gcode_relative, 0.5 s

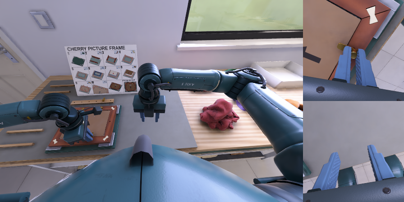R 343 -15 949, 0 0 -100, -10 -99 0, 46. L 305 252 891, 0 0 -100, -97 -25 0, 10. Base. Head -4 48. Camera 108 -5 1320, 67 -5 -74, -7 -100 0

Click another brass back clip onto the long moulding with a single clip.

T2 G91 G1 X-0.2 Y0.1 Z-5.3 A0.0 B0.0 C0.0 S0.0
